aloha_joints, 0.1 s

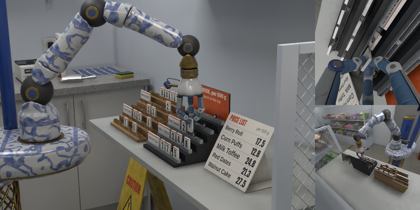R joints 14 33 -1 84 2 61 -32, 571 -129 130, 3 1 -100, 96 28 4, 0, tips 0 -11 145, 4 5 146, -5 5 144. Torso joints 535. Base. Camera 193 -1664 571, 16 96 -24, 98 -17 -2
[0.251, 0.581, -0.011, 1.463, 0.031, 1.069, -0.555, 0.00, 0.000, -0.011, 0.145, 0.004, 0.005, 0.146, -0.005, 0.005, 0.144, 0.535, 0.000, 0.000, 0.000]

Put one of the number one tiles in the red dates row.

[0.251, 0.590, -0.011, 1.471, 0.031, 1.052, -0.556, 0.23, 0.000, 0.014, 0.128, -0.025, -0.014, 0.117, 0.023, -0.012, 0.119, 0.535, 0.000, 0.000, 0.000]
